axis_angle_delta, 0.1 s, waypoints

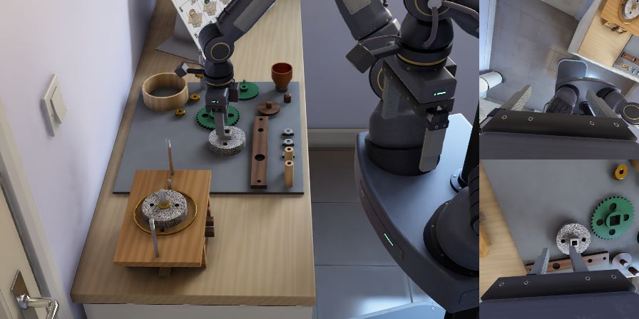R 410 -385 102, 0 0 -100, -39 -92 0, 40. L 268 219 493, 0 0 -100, 0 -100 0, 110. Base. Camera 653 864 1070, -17 -74 -65, -97 25 -4

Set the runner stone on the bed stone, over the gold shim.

right position: -1.7 -3.4 -2.1; rotation: 0.06 -0.48 0.87 0.2
left position: 0.0 0.1 0.0; rotation: 0.15 -0.99 -0.01 0.1
base: 0.1 0.0 0.0
